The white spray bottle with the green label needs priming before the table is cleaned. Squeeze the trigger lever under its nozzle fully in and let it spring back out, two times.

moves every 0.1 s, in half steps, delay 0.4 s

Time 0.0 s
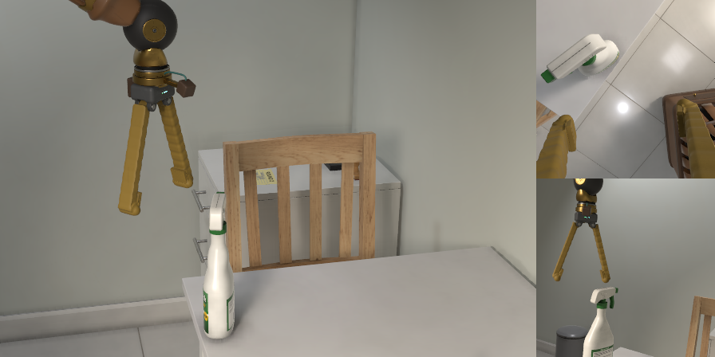C521 R451660639500600500448500415140

hold
R496500497501496496500
R494498491504488491500
R495498485505482483500
R500500480507476477500
R505502476505474473500
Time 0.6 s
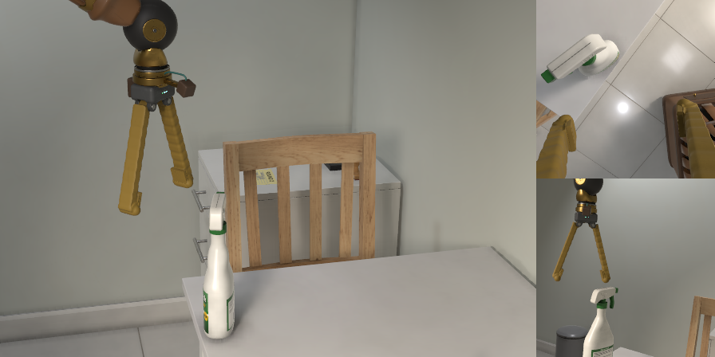C521 R451660639500600500448500415140

R509504477504474470500
R514502480502476470500
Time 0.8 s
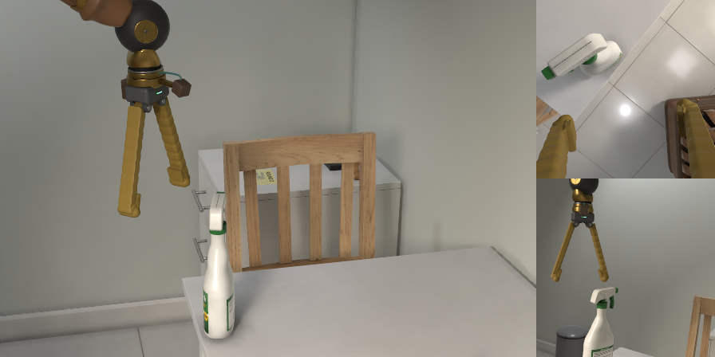C521 R450660637505600502453504412140

R518504483500478469500
R520504490496478467500
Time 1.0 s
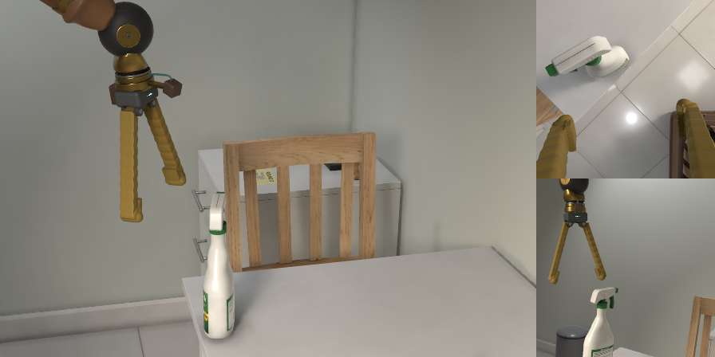C521 R450660635513599505462510408140

R520504494495480466500
R519502498493482466500
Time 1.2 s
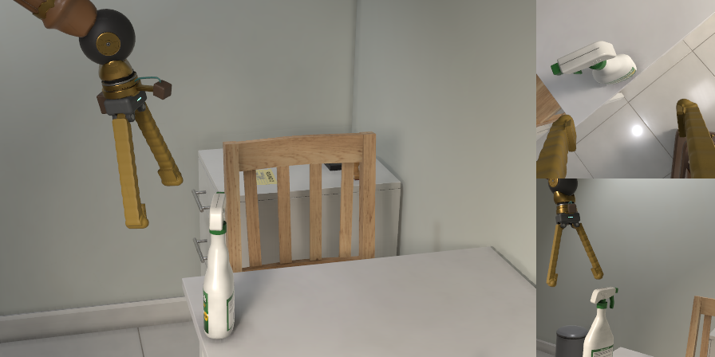C521 R451660632523597509473515405140

R518502502493482466500
R518502504493482466500
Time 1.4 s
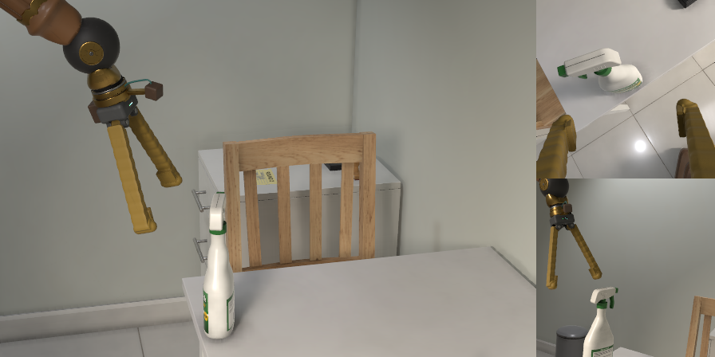C521 R454661631533594511483518403140

R517500505491482465500
R515500505491480465500
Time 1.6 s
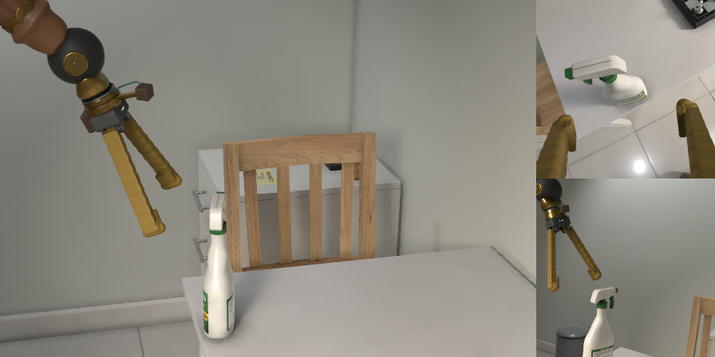C521 R456661630544589512492517402140

R515500505491480465500
R516502503491482465500
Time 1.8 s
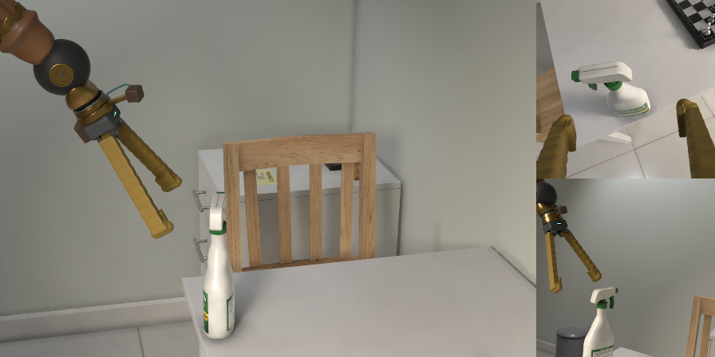C521 R458662631554583513501515401140

R518502504491484465500
R515502505492486470500
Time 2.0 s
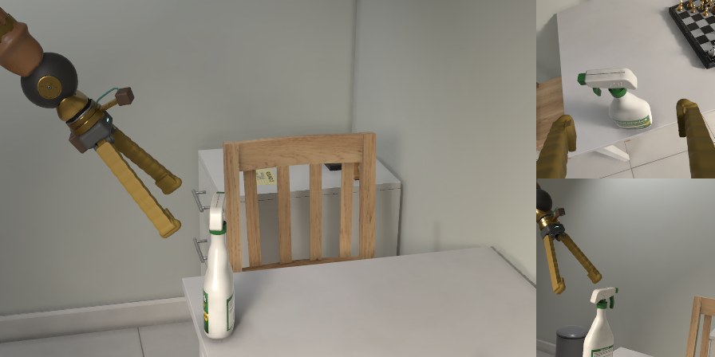C521 R460662631563576514510511401140

R511500506495488476500
R507500505497492485500
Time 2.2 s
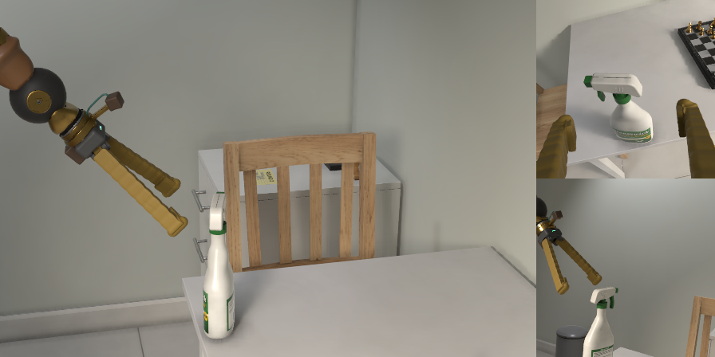C521 R462662632571569517518505402140

hold
hold
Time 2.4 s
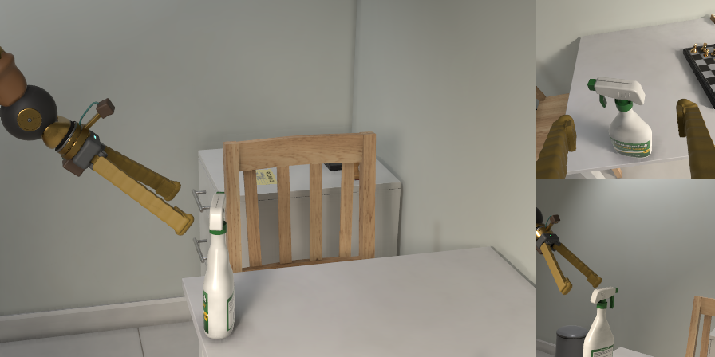C521 R464662632578560519524499403140

R500500500500502498488
R508504502496504497500
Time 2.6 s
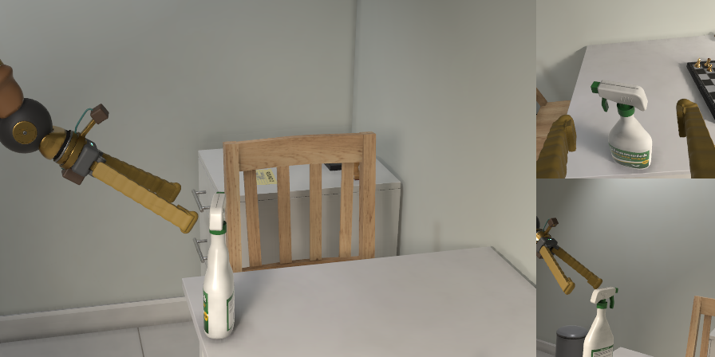C521 R464662633581555521528495404140

R518508502495510497500
R526514503491516496500
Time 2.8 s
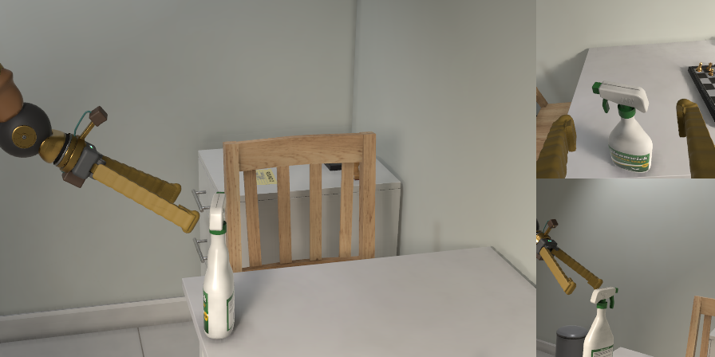C521 R465662633582554522529495404140

R532520504489520496500
R538524505487522495500
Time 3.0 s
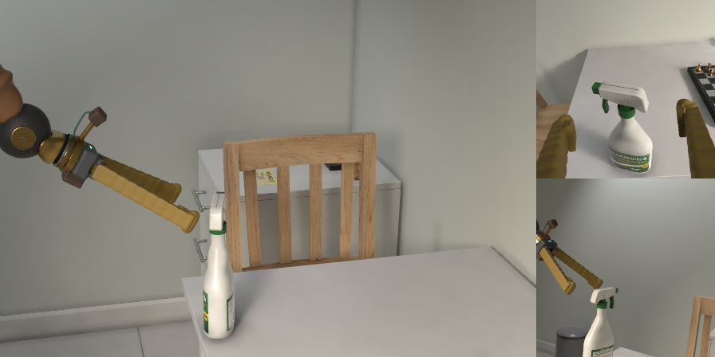C521 R465662633582553521528494404140

R544526507485526493500
R541528508487520495500
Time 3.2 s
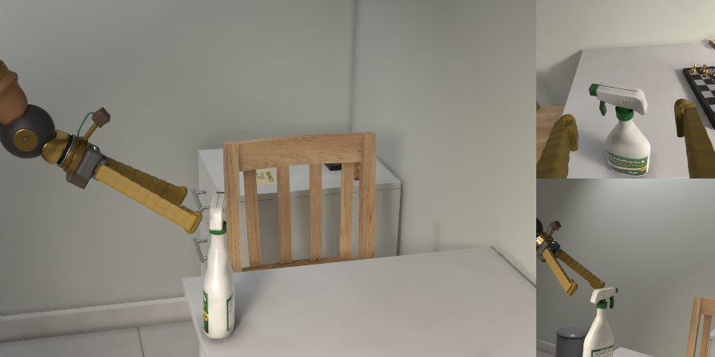C521 R467663634584552516524492403132

R539526508492510498500
R531520506
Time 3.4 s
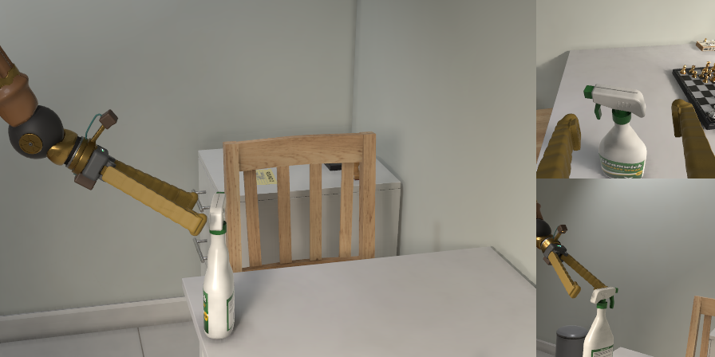C521 R471666634585552507516487402128

R521512506
R509506504500500498500
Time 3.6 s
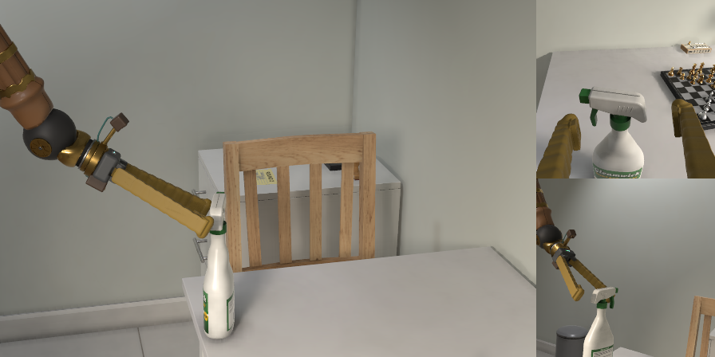C521 R476669635586550496507481402128

hold
R500500500
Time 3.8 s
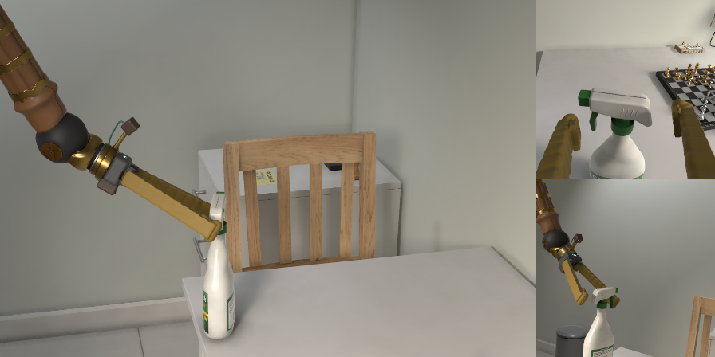C521 R480672636586550493504479402128

hold
R500500500500500500460
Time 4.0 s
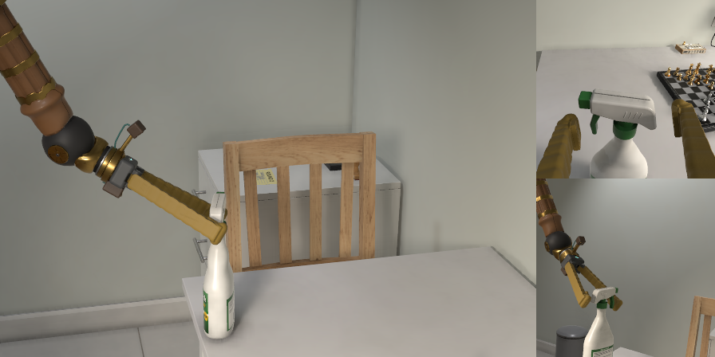C521 R482673637587550493504479402128

R500500500500500500460
R500500500500500500460
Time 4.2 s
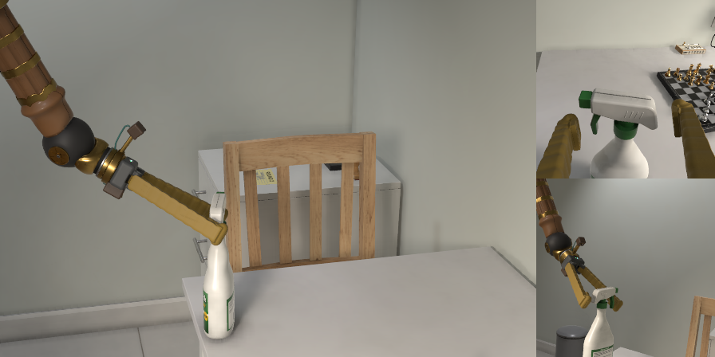C521 R482673637587549493504479402128

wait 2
R500498500500500500460
R500498500500500500460
R500500500500500500460
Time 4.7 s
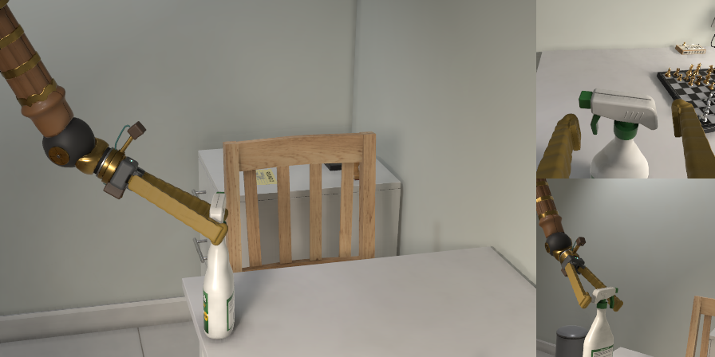C521 R482673637587549493504479402128

R500500500500500500464
hold
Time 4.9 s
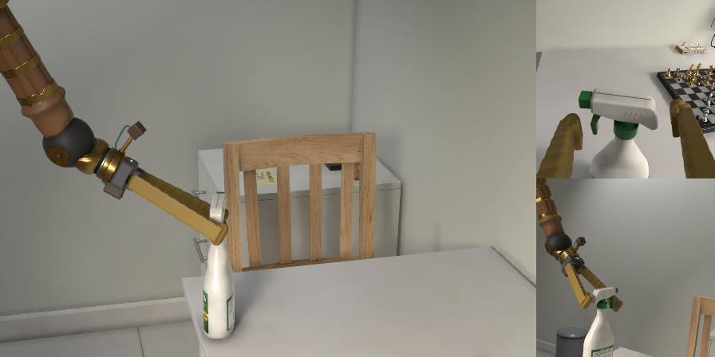C521 R482673637587549493504479402120

hold
hold
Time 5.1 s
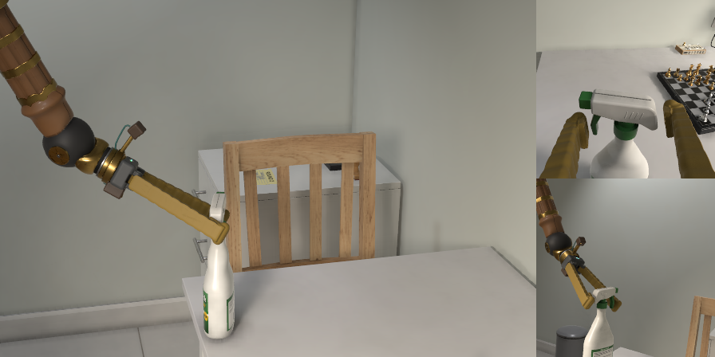C521 R482673637587549493504479402102

hold
hold
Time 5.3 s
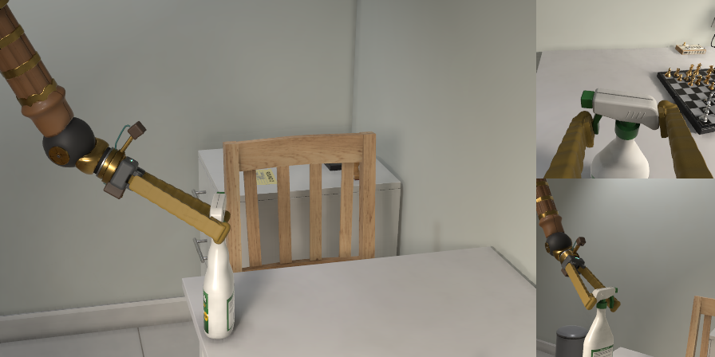C521 R482673637587549493504479402090

hold
hold
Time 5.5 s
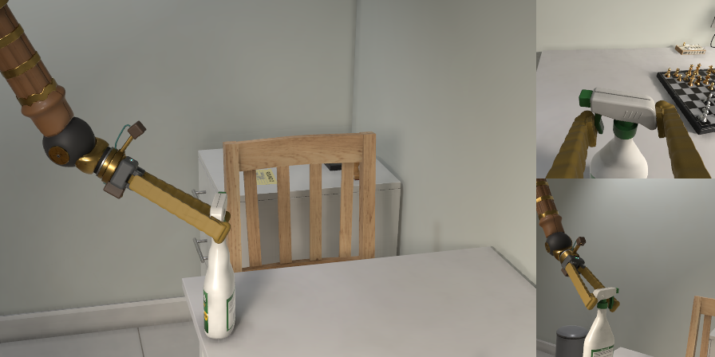C521 R482673637587549493504478402081

R500500500502500500526
hold
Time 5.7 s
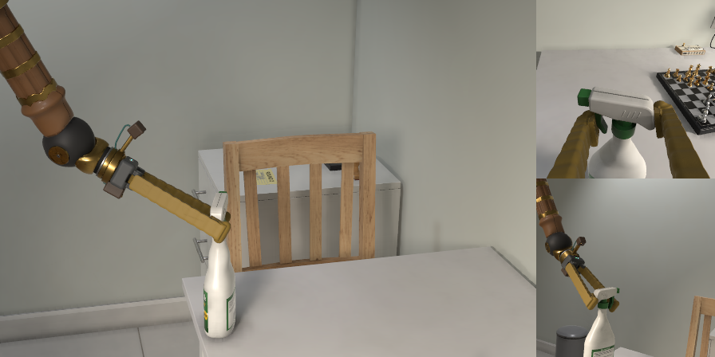C521 R482673637587549492504478403078

hold
hold
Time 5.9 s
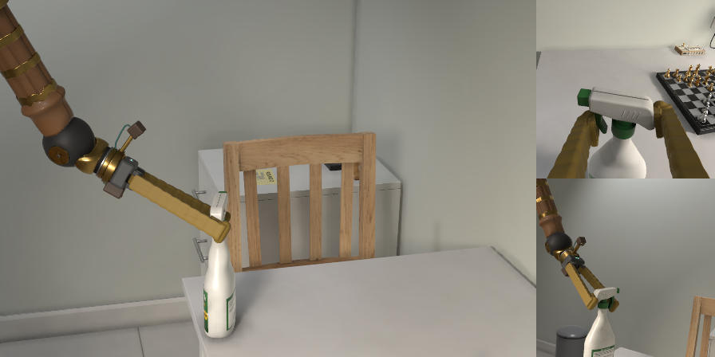C521 R482673637587549492504478403077

hold
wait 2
R500500500
